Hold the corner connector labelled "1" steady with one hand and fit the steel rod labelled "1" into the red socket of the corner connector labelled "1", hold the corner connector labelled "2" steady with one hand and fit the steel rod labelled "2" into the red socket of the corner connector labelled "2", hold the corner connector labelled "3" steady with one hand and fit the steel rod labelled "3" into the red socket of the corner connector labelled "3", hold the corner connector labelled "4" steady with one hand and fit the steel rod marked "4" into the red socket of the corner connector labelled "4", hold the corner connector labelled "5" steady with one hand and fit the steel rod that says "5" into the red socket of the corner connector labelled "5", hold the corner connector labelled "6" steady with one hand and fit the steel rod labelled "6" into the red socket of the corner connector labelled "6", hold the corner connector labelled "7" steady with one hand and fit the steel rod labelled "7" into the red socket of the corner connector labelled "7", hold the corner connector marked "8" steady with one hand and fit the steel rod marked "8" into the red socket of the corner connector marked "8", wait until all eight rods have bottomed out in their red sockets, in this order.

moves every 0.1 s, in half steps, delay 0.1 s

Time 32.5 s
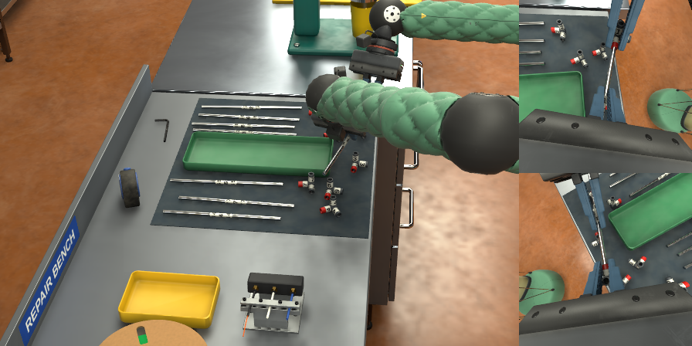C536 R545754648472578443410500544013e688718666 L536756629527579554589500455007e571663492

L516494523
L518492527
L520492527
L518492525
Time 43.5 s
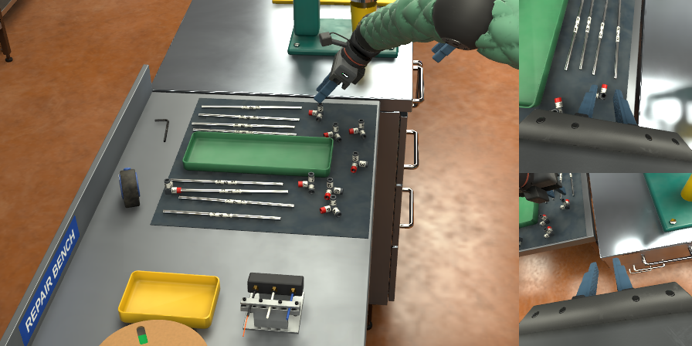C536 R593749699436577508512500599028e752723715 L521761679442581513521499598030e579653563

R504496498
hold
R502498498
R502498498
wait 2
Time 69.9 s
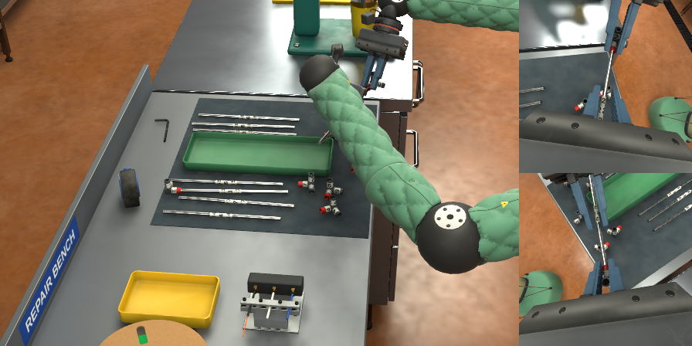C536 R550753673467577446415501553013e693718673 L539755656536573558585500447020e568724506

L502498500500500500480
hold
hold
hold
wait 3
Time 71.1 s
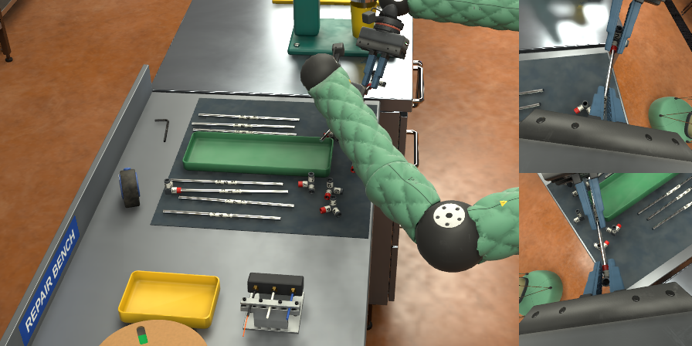C536 R551753675467577446415501553013e693718674 L540755658536573558585499448007e568724509

L522494527
L522494525
hold
hold
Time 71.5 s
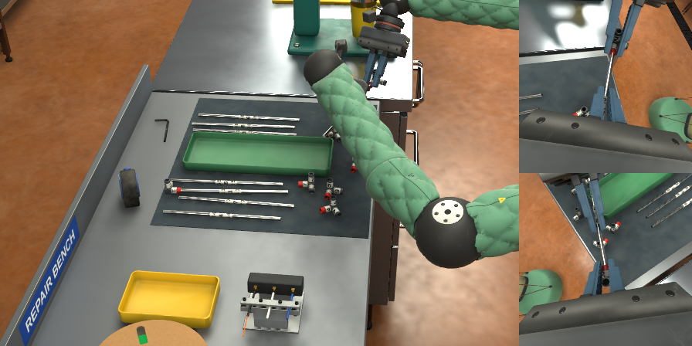C536 R551753676467578447415501553013e694718674 L541755660536574557585499448007e568724510

hold
L508496503
L502496494
L497496484
L495494482
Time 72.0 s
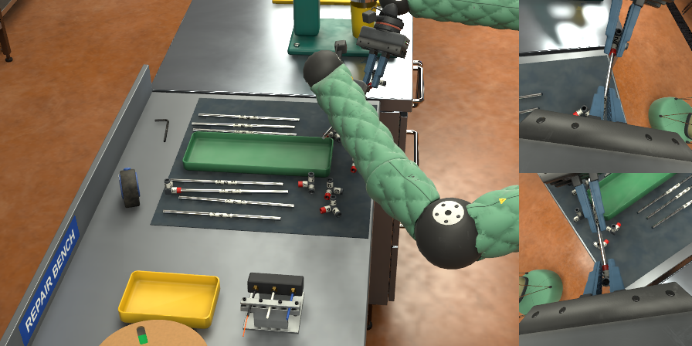C536 R550753674467577446415501553013e693718673 L540755658536573558585499447007e568724508

L497494488
hold
hold
L502494500
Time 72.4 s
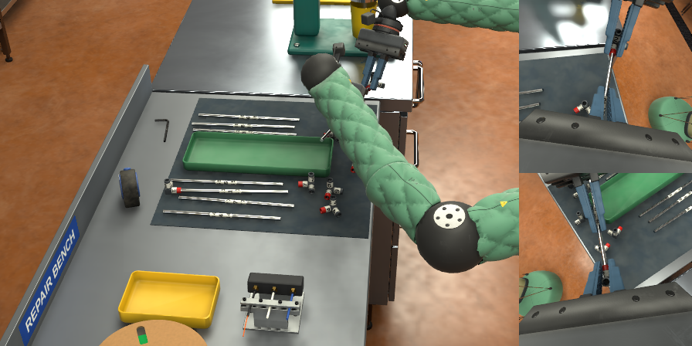C536 R550753672467577445415501553013e693718673 L540755657536573558585500447007e568724508

R506496502500502500518 L504494502
L504494502
hold
hold
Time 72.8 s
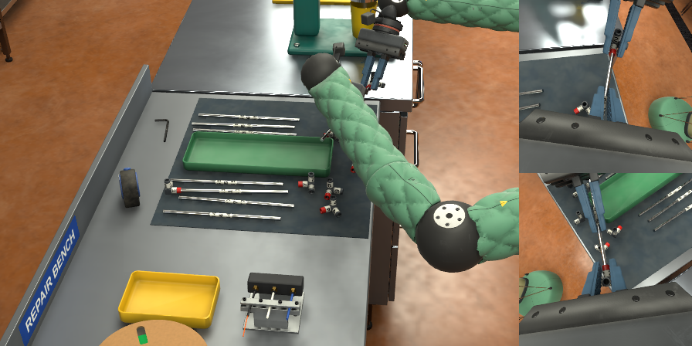C536 R550753673467577446415501553027e693718673 L540755657536573558585500447007e568724508

hold
hold
R506492500
R508476503
R511458509 L502496498
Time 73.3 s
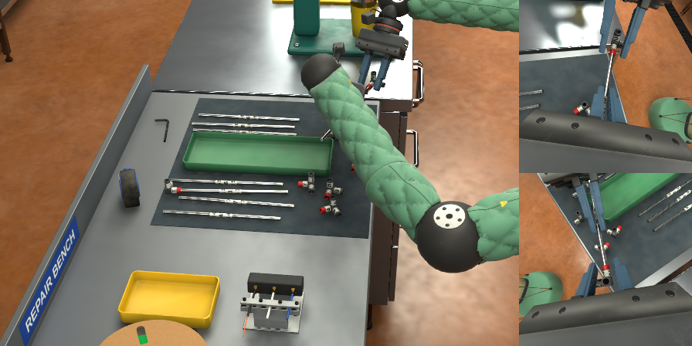C536 R550753673466577446415501553031e693718673 L540755657537573558585500447007e568724508

R513444513 L491494491500496500500
R515442511 L479494483500492500500
R512458505 L463492484500482500500
R508478501 L453490493500472500500
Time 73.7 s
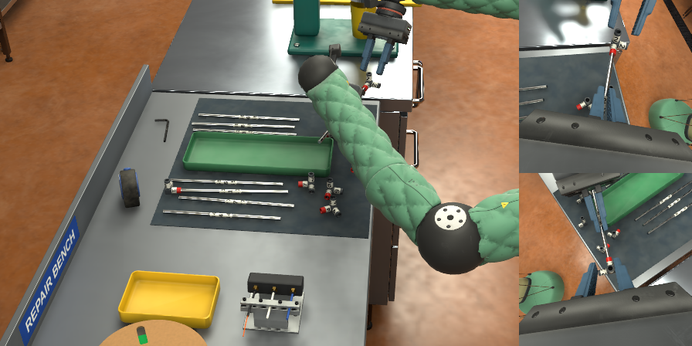C536 R552743676466577446416501554031e694714676 L537755655534573560587499451007e568724506

R504492500 L451488511500464502500
L454488525500462502500
L458490533500460500500
L460488533500460500500
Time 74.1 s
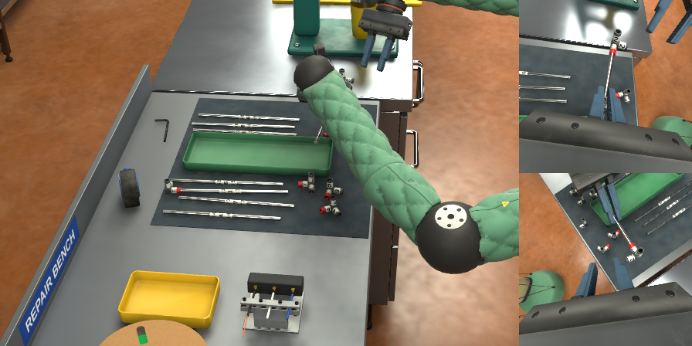C536 R552742676466577446416501554031e694713676 L526753658519573566596499473007e568722505

R506494498 L458486531500458502500
L458486529498458502500
L460490529498460500500
L460490531500460500500
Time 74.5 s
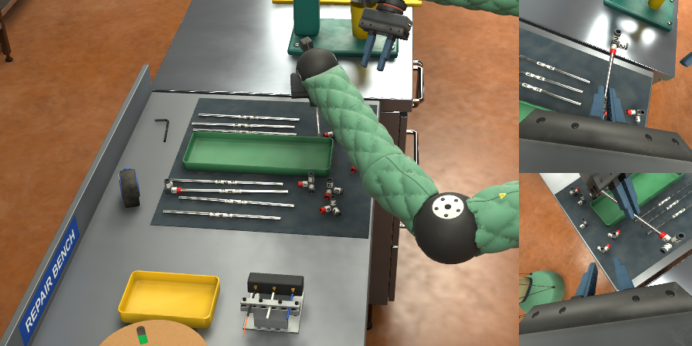C536 R552742676466577446415501553031e694713676 L517752664499573568600499502007e568721509

L460494531500460502500
L458494529500460502500e498496556
L460496529500460500500
L460494529500460500500
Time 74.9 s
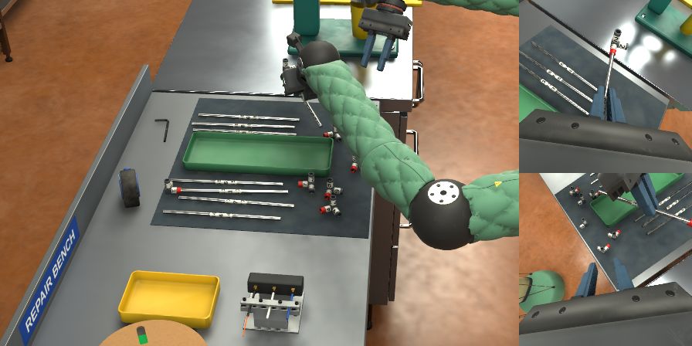C536 R552742676466577446415501553031e694713676 L507752671478573565594498533007e567718518

L458498527498460502500
L460500527498460502500
L460502527498458502500
L460504527500460500500
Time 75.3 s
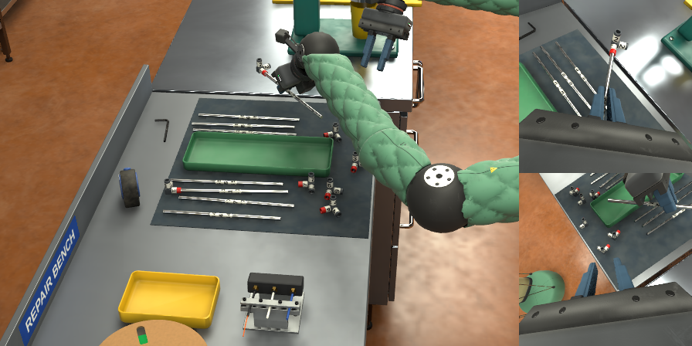C536 R552742676466577446415501553031e694713676 L497753677461574555581499559007e567718529

L462506527500460500500
L460506525498458500500
L464506524498458502500
L464508524498460502500
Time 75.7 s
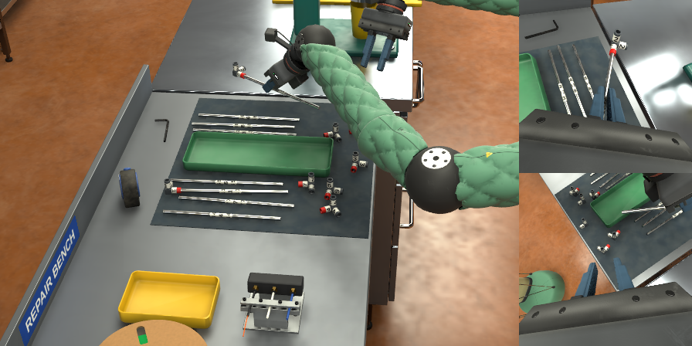C536 R552742676466577446415501553031e694713676 L489755682447574542561499579007e569718542

L464512524498460502500
L464510524500460500500
L464510524500458500500
L465514522498460502500
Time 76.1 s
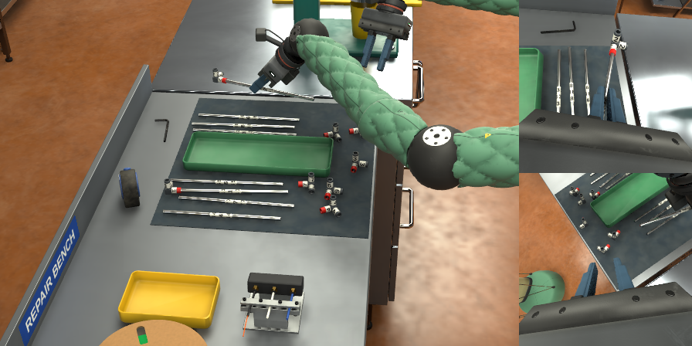C536 R552742676466577446415501553031e694713676 L480758688438574526537499593007e573718560

L471526520498464502500
L477538516498468500500
L487546509500480500500
L498548502500490502500
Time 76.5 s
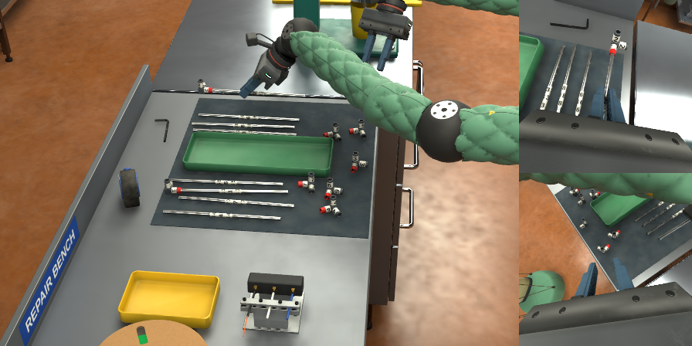C536 R552742676466577446415501553031e694713676 L474765691434575512517500598007e579718575

L502538494
R504494496 L506518498
L506504498
L506498500500500500514
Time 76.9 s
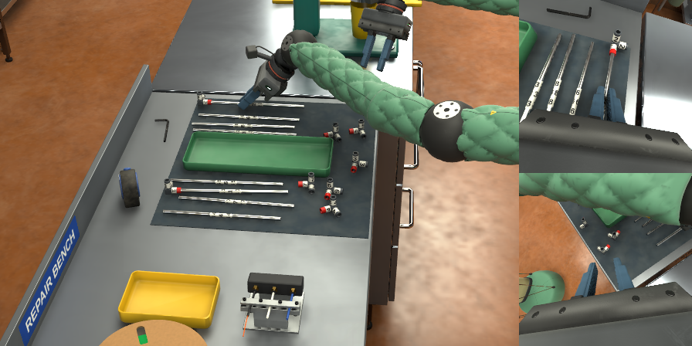C536 R551742676466577446416501553031e694713676 L474773691433574511515500599007e582721579

R506496500 L504496498500500500510
L504494498
hold
hold
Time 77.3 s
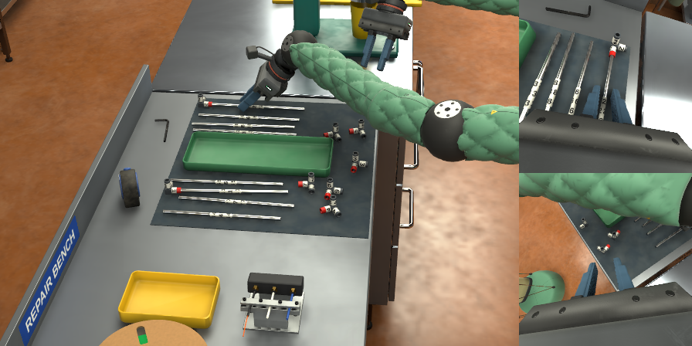C536 R552742676466577446416501553031e694713676 L474773692433574510515500599021e582721579

hold
hold
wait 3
L506476498
L508454493500500500513
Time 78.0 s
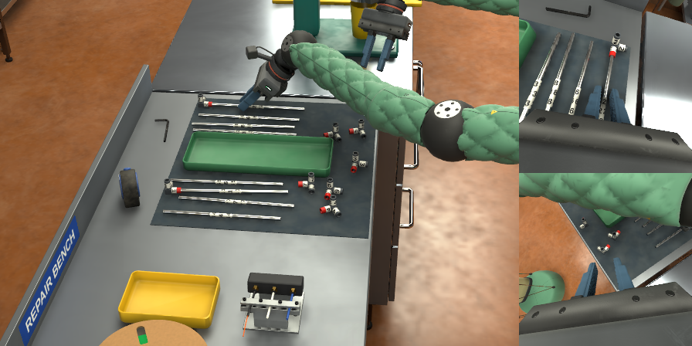C536 R551742676466577446415501553031e694713676 L474772691433574510515500599017e582720579

L519432483500498498500
L536424468500498496500
L555432446500498494500
L570450429500498494500
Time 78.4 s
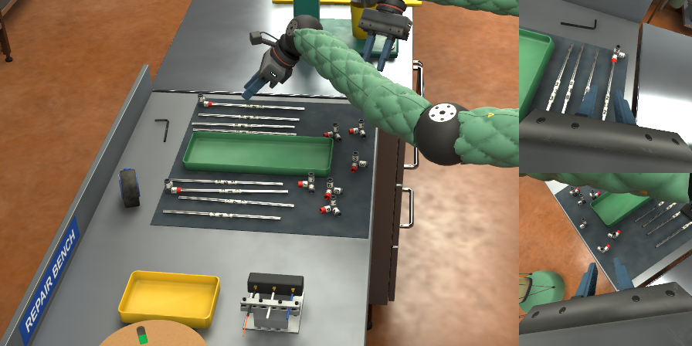C536 R552742676466577446415501553031e694713676 L480759685435575509514500599030e575717566

L579466421499496492500
L583470418499496492500
L583480418497496492500
R506496500 L585488418497496490500e487504423
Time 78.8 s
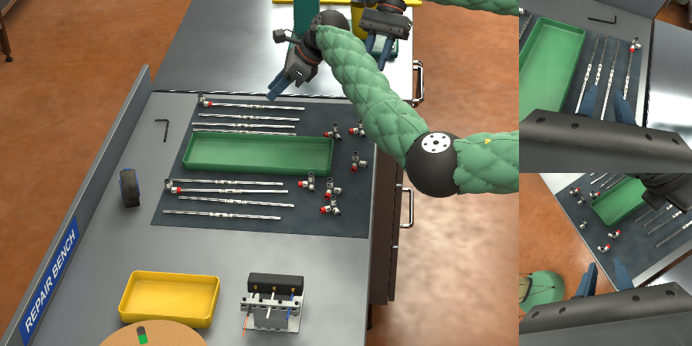C536 R552742676466577446416501554031e694713676 L494754671437577508512499599030e570717548

L585494418497496490500
L585500416499496490500
L587510414499496490500
L585512414499498490500
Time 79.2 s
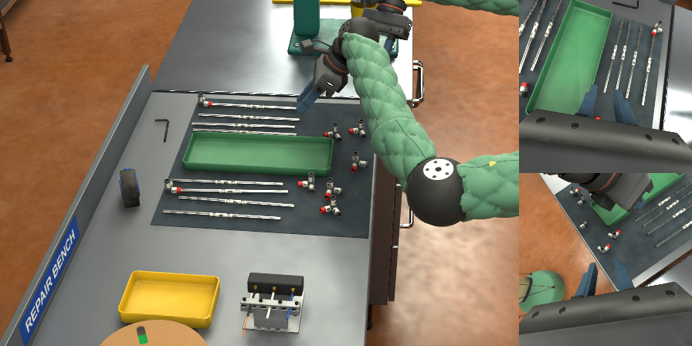C536 R552742676466577446415501553031e694713676 L513754651442581506509499600030e567718523

L583516418497498492500
L583520418497496492500
L583524420497496492500e504502438
R504496498 L575520427497496492500
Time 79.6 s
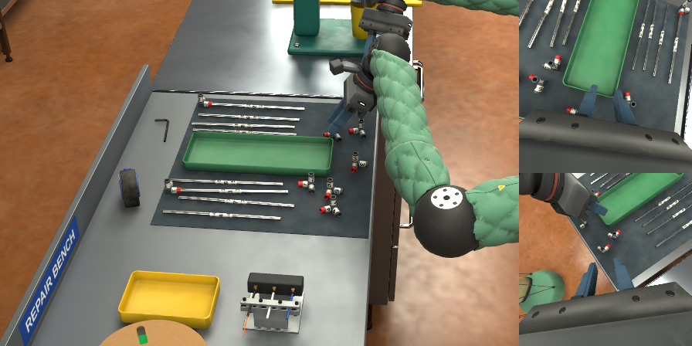C536 R552742676466577446415501553031e694713676 L529758635446584504507500600030e567718506

L555516446
L532510470500498494500
L517504487
hold
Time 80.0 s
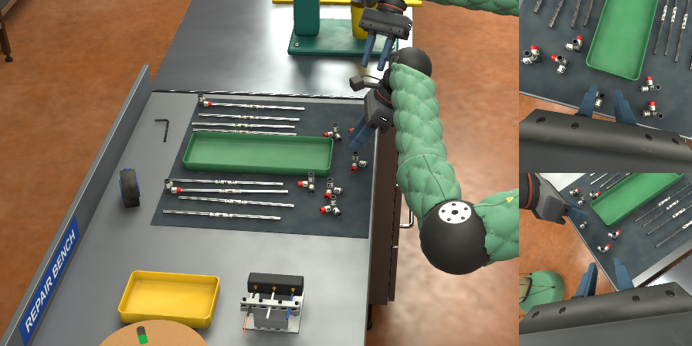C536 R552742676466577446415501553031e694713676 L537761627449586503506500600030e568717499

hold
hold
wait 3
L502496502
hold
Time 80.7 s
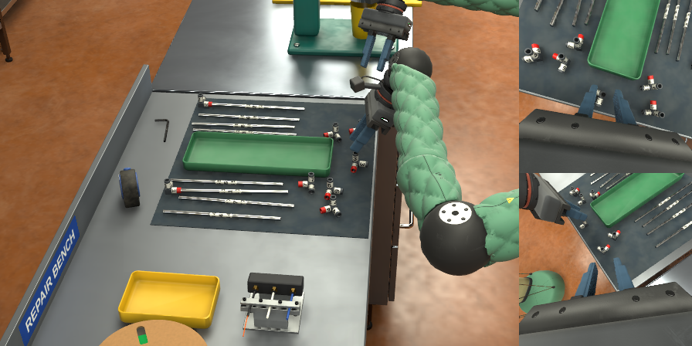C536 R552742676466577446415501553031e694713676 L537761627449586503506500600030e568717499

hold
L504496500
hold
L502504500
L500520498500500502500
L500532498
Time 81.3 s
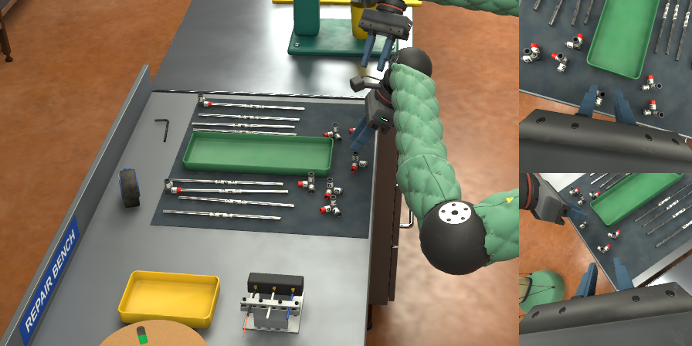C536 R552742676466577446416501553031e694713676 L537762627449586503506500600030e568718499

L502534498500502502500
L502524498
L502510498
hold
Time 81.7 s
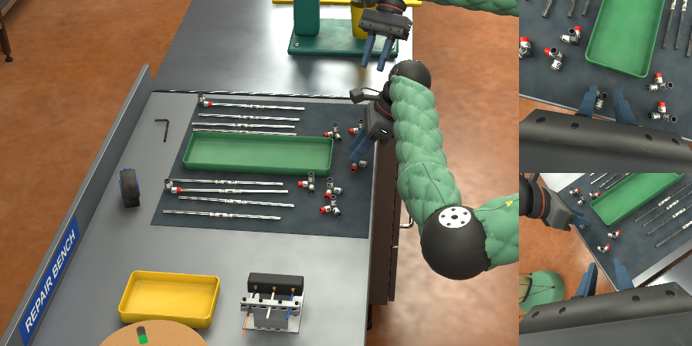C536 R552742676466577446415501553031e694713676 L536768627448586503507500600030e569720499

hold
L504496500500500500470
hold
hold
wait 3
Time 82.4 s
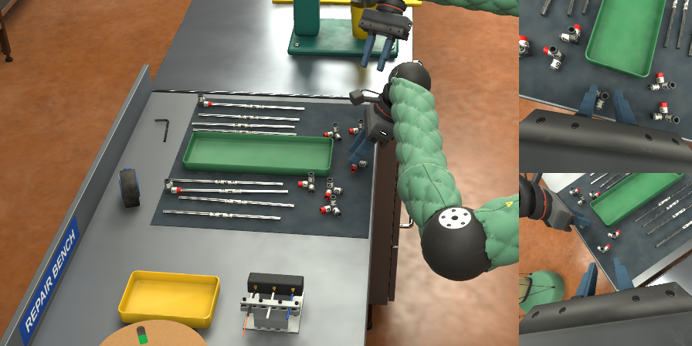C536 R552742676466577446415501553031e694713676 L536769627448586503507500600029e569720499

hold
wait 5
L502486502
L502468504
L505450512500506500500
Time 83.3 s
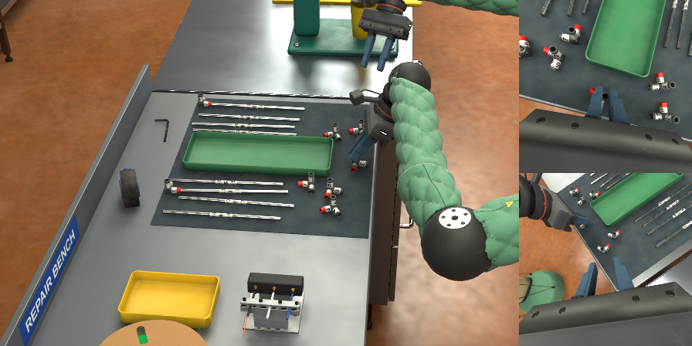C536 R552742676466577446416501553031e694713676 L536768627448586503507500600012e568719499

L508440524500516500500
L510448537500526500500
L513468549500534500500
L514486557500538500500
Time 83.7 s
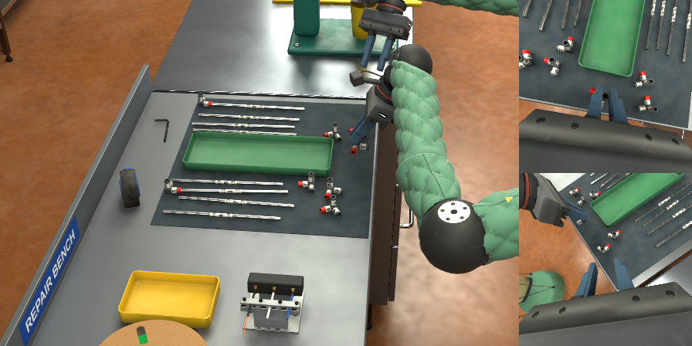C536 R552742676466577446416501553031e694713676 L537758633449586510520501598012e568717502

L516496559502538500500e498506530
L516504555502536500500e498506530
L513512547502534502500
L512526535500526502500
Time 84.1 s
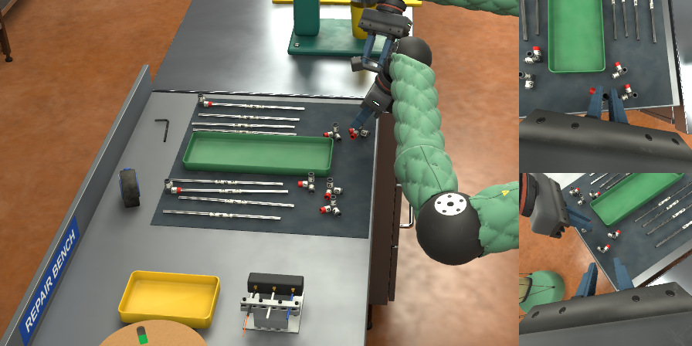C536 R552742676466577446415501553031e694713676 L540758645454586523545500589012e567718506

L509536521500514500500
L507540510500506500500
L502534502
L502522500
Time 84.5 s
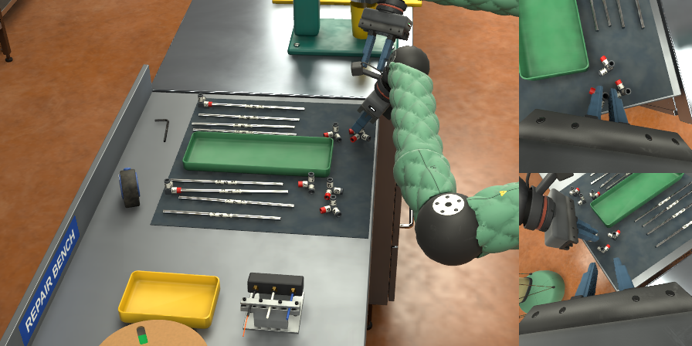C536 R552742676466577446416501553031e694713676 L541765649456586527553500585012e568720507

hold
L504500498
hold
L502496500500500500518
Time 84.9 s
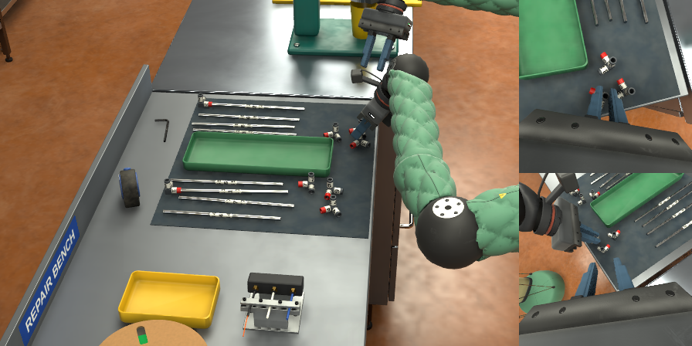C536 R552742676466577446416501553031e694713676 L541769649456585528553500585012e568722507

L502496500
hold
hold
hold
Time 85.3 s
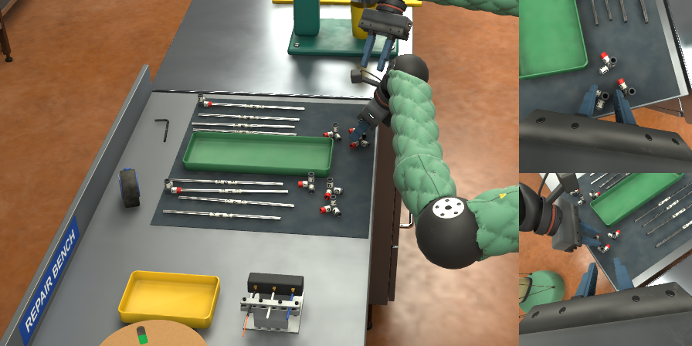C536 R552742676466577446415501553031e694713676 L541769649456585527553500585030e568722507

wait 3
L498478500
L488460503500498500488
L464444508502494502500
L441442514502490504500
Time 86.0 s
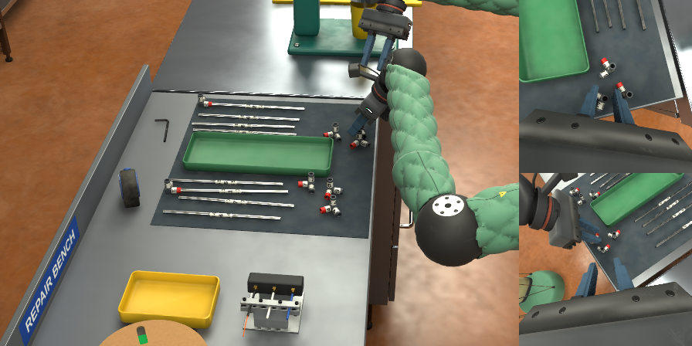C536 R552742676466577446415501553031e694713676 L539764649456586527553500585018e568721508

L415448518502486506500e495488546
R504496496500500502497 L401462523500484506500
R499504482500502502500 L393472523502484506500
R492512466500504500500 L393482523502482506500
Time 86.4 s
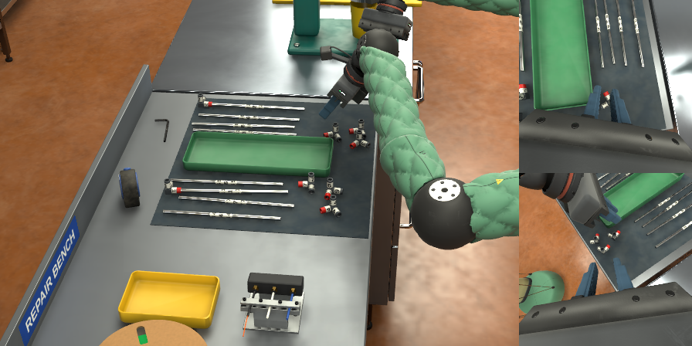C536 R551743675465577446416500554028e694714676 L517755654450584523543501590018e567717517

R480526439502510500500 L391490521503482508500
R471534418502512500500 L391500523503482508500
R466546406502514500500 L389510521503482508500
R466544408502514500500 L391516523503482508500
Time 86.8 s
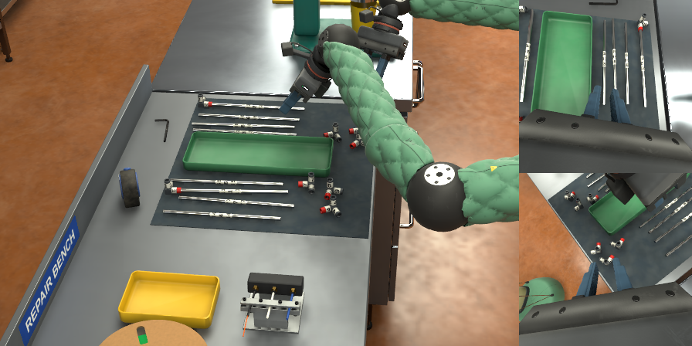C536 R546749662463577449419500559028e693718674 L497755658445582518532501595018e567717525

R470550414502514500500 L393522523503482508500
R473544424500512500500 L399524523503482508500
R482532445500510500500 L413522518503486508500
R492518466 L437516512502490506500
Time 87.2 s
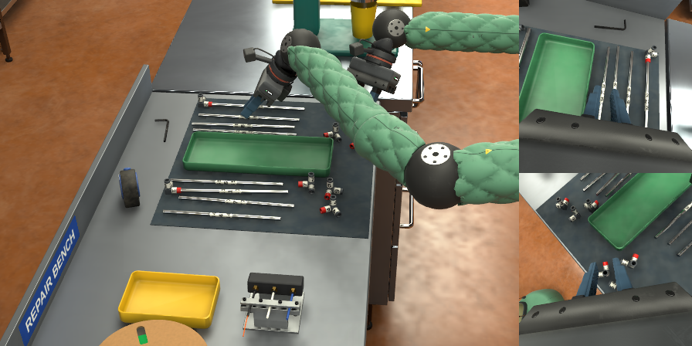C536 R538760645458578453426500567028e689725666 L473761664440579512519500598018e570719546

R499504486 L466508506502494504500
L488500503
L500496500
L502494500500500502500
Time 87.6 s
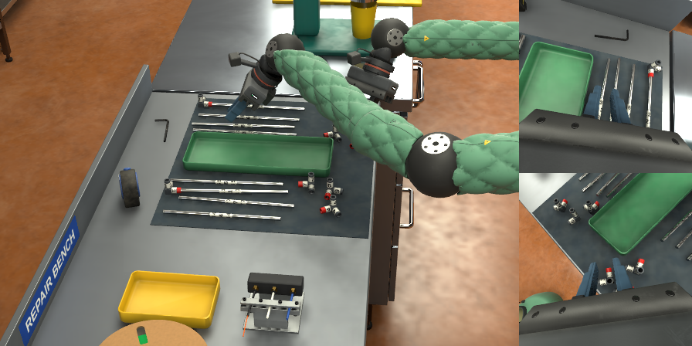C536 R538761643458578454426500567028e689725665 L468763664438578511516500599018e571719550

R504496500
hold
L504496500
hold
hold
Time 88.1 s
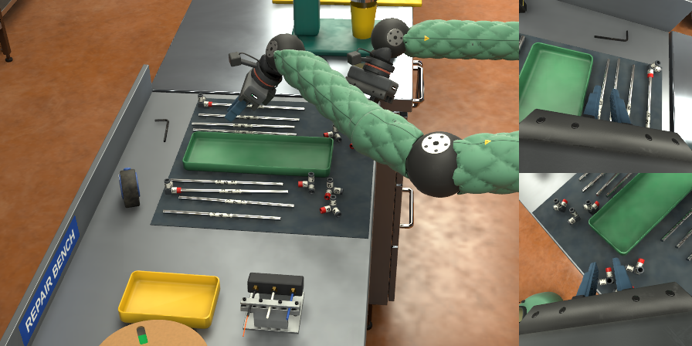C536 R538761643458578454426500567028e689725665 L468763664438578511516500599018e571719550

hold
R506494500
L504494498
hold
R504494500
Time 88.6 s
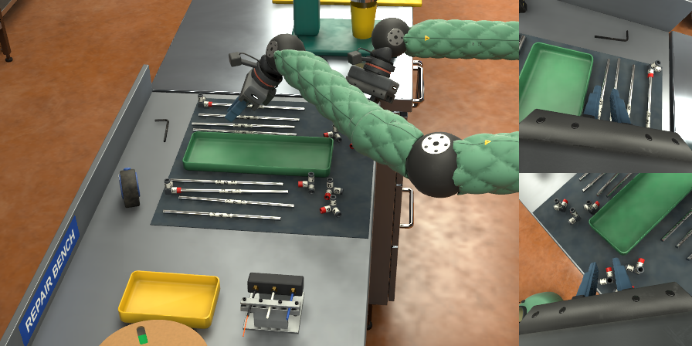C536 R538761643458578454426500567028e689725665 L468762664438578511516500599018e571719550

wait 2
R504516500500502500500 L502514500
R504536500 L502534500
R504550502500504500500 L502548500498498500500
R504548502 L502546500
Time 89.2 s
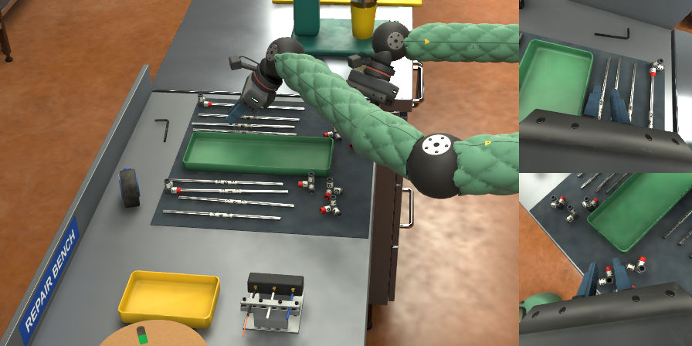C536 R538766643458578454427500568028e689728664 L467767664438578510516500599018e571721552

R504532500 L502528500
R504510498 L504508498
R504498498 L504498498
hold
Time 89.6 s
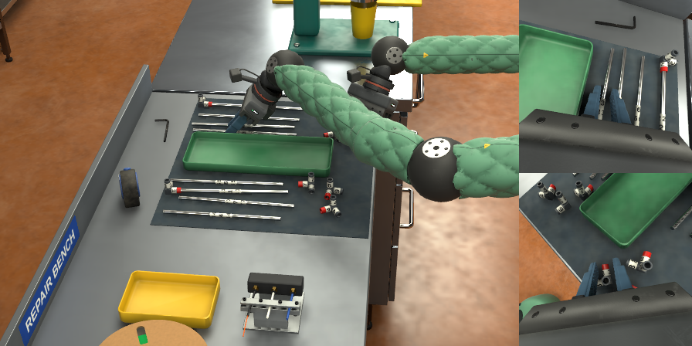C536 R538772643457578454427500569028e690730664 L467773665438578510516500599018e572723552

hold
R504496500500500500473
hold
hold
